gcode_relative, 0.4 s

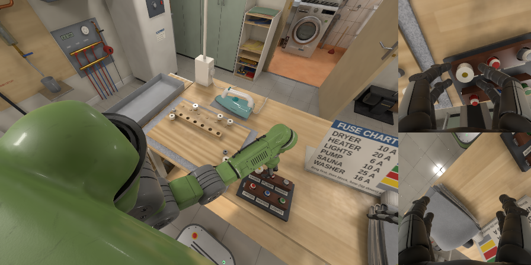R 468 -414 205, 0 1 -100, 58 81 1, 126, tips 18 -74 147, 18 74 147, -18 74 147, -18 -74 147. L 519 5 70, 0 0 -100, -18 -98 0, 49, tips 18 33 147, 18 -32 147, -18 -33 147, -18 32 147. Base. Head 37 53. Camera 93 43 766, 48 37 -80, 60 -80 0

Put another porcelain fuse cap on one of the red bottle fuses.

T2 G91 G1 X-9.9 Y32.3 Z23.9 A0.5 B0.0 C24.9 S48.7
